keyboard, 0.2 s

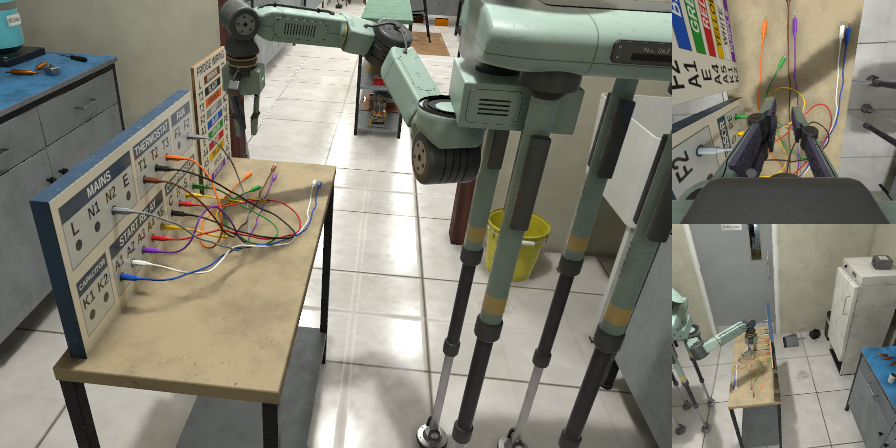R -190 423 1207, 1 99 15, 99 1 -14, 19. Base. Camera 1410, 2 49 87, 100 -4 0

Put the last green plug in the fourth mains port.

> d2 f33 w35 e11
